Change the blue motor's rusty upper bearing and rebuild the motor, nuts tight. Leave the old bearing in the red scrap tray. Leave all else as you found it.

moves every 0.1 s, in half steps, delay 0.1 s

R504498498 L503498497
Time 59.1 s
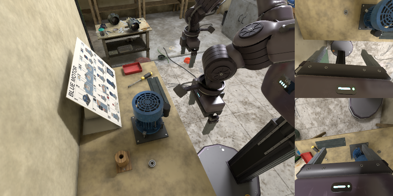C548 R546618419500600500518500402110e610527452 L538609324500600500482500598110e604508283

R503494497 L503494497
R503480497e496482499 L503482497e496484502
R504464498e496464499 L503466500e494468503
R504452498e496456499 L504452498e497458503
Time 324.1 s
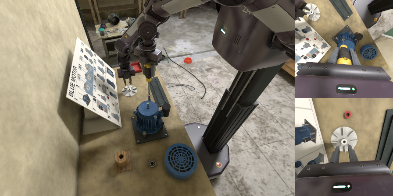C548 R459687449501600500597499524026e510569476 L497617390501600499580499440032e542513337

L504498493500618500500
L505498494500618500500e512484519
L503498494500616500500e505496510
L503498494500616500500e499502501
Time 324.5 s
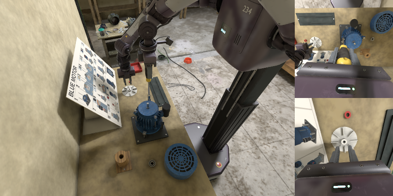C548 R459687449501600500597499524026e510569476 L497617389501600499515499401032e546507341

L503498494500618500500e499502501
L500498494500618500500e502498507
L498498496500618500500e500500506
L500498497500618500500e496504502
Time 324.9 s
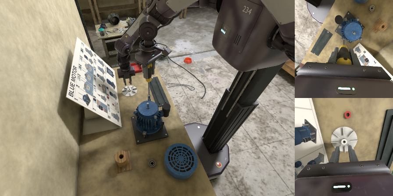C548 R459687449501600500597499524026e510569476 L497617388499600499432499427032e546506342

L500498497500616500500e496504502
L500498497500616500500e496504502
L500498500500618500500e496506502
L500498500501618499500e494508500
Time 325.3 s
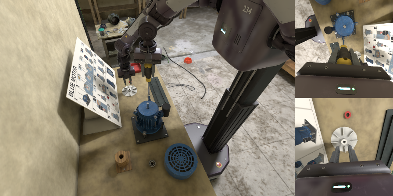C548 R459687449501600500597499524026e510569476 L496617388498600499400499506032e547506341

L500496500501618499500
L501498501500610500500
L503506503499568501500
L503510500500524500500
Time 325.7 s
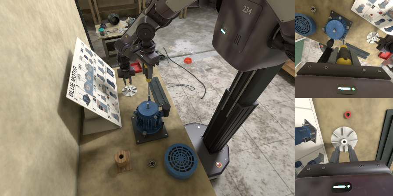C548 R459687449501600500597499524026e510569476 L495617388499600501442499582032e548504344

L503508497
hold
hold
hold
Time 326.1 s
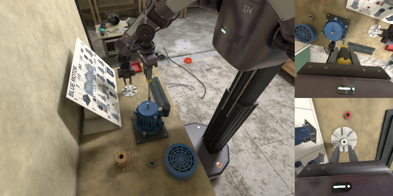C548 R459687449500600500597500524026e510569476 L496618389500600501460499592032e548505345

L504504496499448501500e484522482
L506504497500398500500e469540457
L505504494500382500500
L505504494503382500500
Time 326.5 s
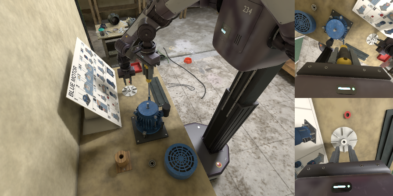C548 R459687449501600500597499524026e510569476 L496618388499600500430499571032e545508341

L508504494501380501500
L510504498501378501500
L508504500501380501500
L508504500503380500500
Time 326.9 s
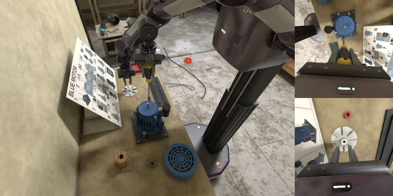C548 R459687449501600500597499524026e510569476 L497618388498600499400498490032e541515335

L507504501503380500500
L506504503503380500500e486532495
L506504503503380500500
L506504503501380501500
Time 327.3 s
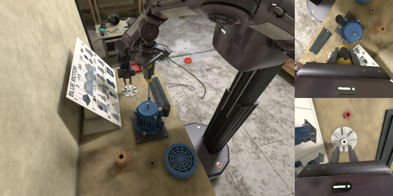C548 R459687449501600500597499524026e510569476 L497618388499600498445498417032e538521332

L503504503501380501500e491522497
L503504503503380500500e496508504
L502504504501380501500e499502507
L502504504501380501500e497508503
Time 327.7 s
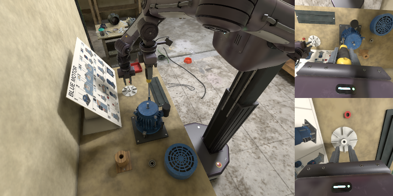C548 R459687449500600500597499524026e510569476 L498618389501600498520498402032e537525331

L499504501501380501500e497508500
L499504501501380501500e497504500
L497504500501378501500e496510499
L499504499500380503500e497508497
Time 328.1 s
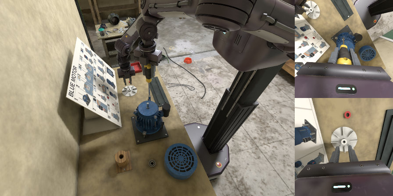C548 R459687449500600500597499524026e510569476 L497618390502600499593498464032e536525332

L497504497500380503500e497512494
L498504496500380503500e498508496
L497504494500380503500e498506496
L498504493500380503500e497508494
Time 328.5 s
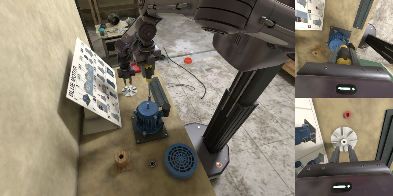C548 R459687449501600500597499524026e510569476 L496618390502600500591498540032e536526331

L498504493499378501500
L501504493500388500500
L501500493501430501500
L504494496501482501500
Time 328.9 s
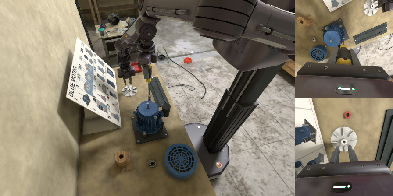C548 R459687449501600500597499524026e510569476 L495618389501600501517499599032e535530329

L504492498500542500500
L506490503500592500500
L507494504500614500500
L507496501499618501500e508470524
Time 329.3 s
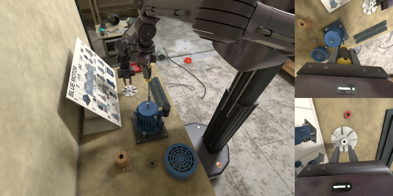C548 R459687449501600500597499524026e510569476 L495617389501600502531498595032e536528329

L506498500499618501500
L507498498500616500500e510468521
L508498497500616500500
L507496496500618500500
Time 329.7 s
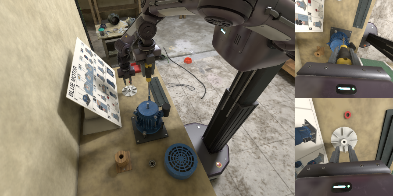C548 R459687449501600500597499524026e510569476 L496617390501600500597499525032e538521333

L508498497500618500500e515470525
L507498498500616500500e516468526
L506498497500616500500
L505498494500618500500e518472525
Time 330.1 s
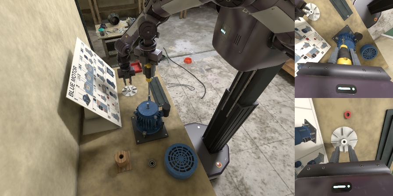C548 R459687449501600500597499524026e510569476 L497617390501600499586498450032e541514337

L504498493500618500500e519472526
L504496493501618501500e512482517
L503498494501618499500e507490513
L501498493500616500500e505496510
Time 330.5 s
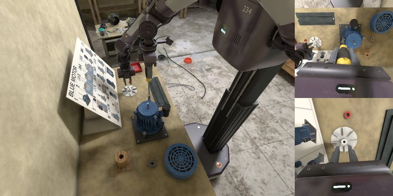C548 R459687449501600500597499524026e510569476 L498617389500600498503498400032e545508341

L501498496500616500500e502498504
L500498494500618500500e497502500
L498498496500618500500e499500504
L500498497500618500500e500500506
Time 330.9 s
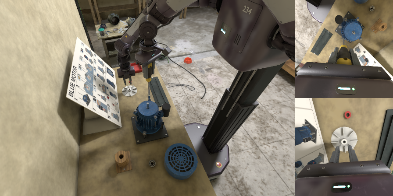C548 R459687449501600500597499524026e510569476 L497617388499600499424498434032e547506342

L501498499500618500500e499504501
L501498499501618499500e496506499
L499498499501618499500e496506502
L497498500500618500500e496506504
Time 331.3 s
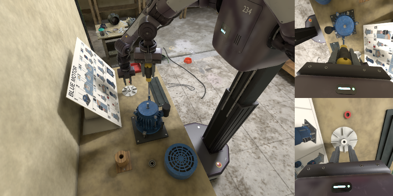C548 R459687449501600500597499524026e510569476 L496617388499600500402499518032e547506342

L500498500500616500500
L501500501500608500500
L504504501500568500500
L506510500500524500500
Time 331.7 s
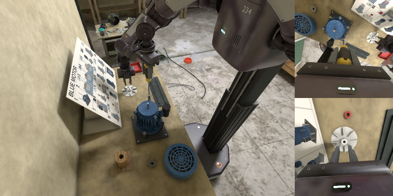C548 R459687449501600500597499524026e510569476 L495617388500600501450499587032e548504345

L503508497
hold
hold
hold
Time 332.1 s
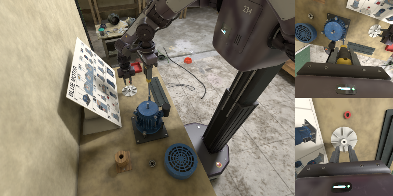C548 R459687449500600500597500524026e510569476 L496618389500600501460499591032e548505346

L504504496500450500500e478524474
L505504494499400501500
L505504494501382501500
L505504494503380500500
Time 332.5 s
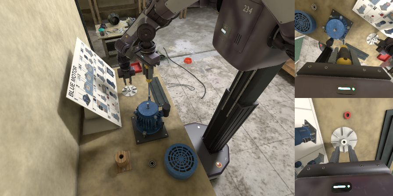C548 R459687449501600500597499524026e510569476 L496618388499600500430499572032e545507341

L507504496501380501500
L507504498501380501500
L508504500501380501500
L507504501501380501500
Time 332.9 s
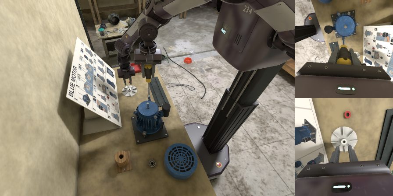C548 R459687449501600500597499524026e510569476 L497618388499600499400499490032e542514335

L507504501503380500500
L504504501503380500500e484536491
L504504501503380500500
L506504503501380501500e487532493
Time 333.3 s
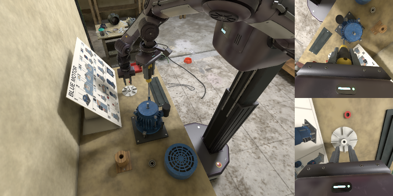C548 R459687449501600500597499524026e510569476 L497618388499600498445498416032e538520332

L504504504501380501500e489526497
L503504503501380501500e494514503
L500504503501380501500e496510504
L500504503501380501500e497506506
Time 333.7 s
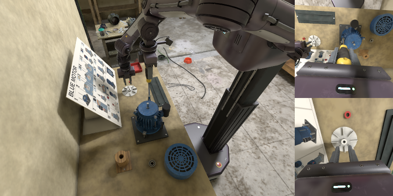C548 R459687449500600500597500524026e510569476 L498618389500600498520498402032e537524331

L499504501501380501500e496506504
L499504501501380501500e496510502
L497504500500380503500e497506503
L499504499500380503500e497508500
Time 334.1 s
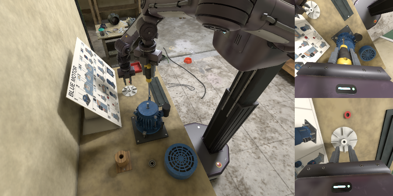C548 R459687449500600500597500524026e510569476 L497618390502600499589498454032e536525332

L497504497500380503500e497510497
L498504496501378501500e497508497
L497504494501378501500e496510496
L500504494499380501500e497508497
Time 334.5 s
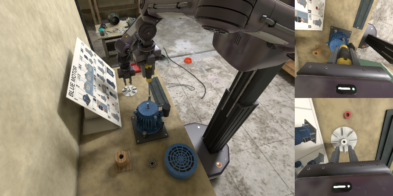C548 R459687449501600500597499524026e510569476 L496618390502600500591498540032e536526331

L500504494499380501500e497512494
L501502493500388500500
L503498494500430500500
L504494496500482500500
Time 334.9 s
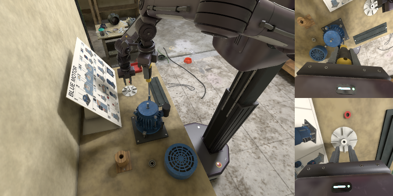C548 R459687449501600500597499524026e510569476 L495618389500600501517499599032e536528329

L504492498500544500500
L504490501500592500500e508470518
L507492504500614500500e511464524
L507496501500618500500e509470522
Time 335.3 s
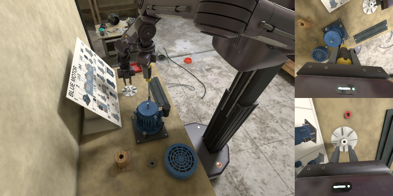C548 R459687449501600500597499524026e510569476 L495617389501600501541499591032e536525330

L507498501500616500500
L506498500501616501500
L506498497501618501500
L507498496500618500500
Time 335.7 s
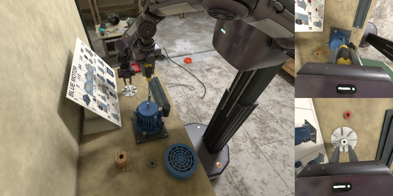C548 R459687449501600500597499524026e510569476 L496617390501600500597499525032e539519333

L508498497500618500500
L508498497500618500500e518470528
L507498496500616500500e521468531
L505496494500616500500e519470529
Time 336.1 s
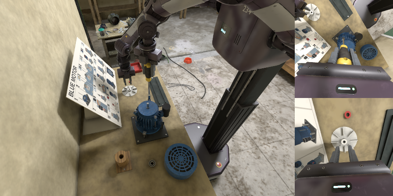C548 R459687449501600500597499524026e510569476 L497617390501600499580498440032e542512338

L504496496501618501500e513480521
L504498493501618501500e507488513
L503500491500616500500e503496506
L503500494500608500500e499502504
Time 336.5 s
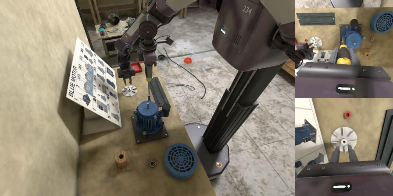C548 R459687449501600500597499524026e510569476 L498617389500600499503499400032e546507342

L503506497500568500500
L501510499501524501500e489514497
Le487516496
L504502498500500500500
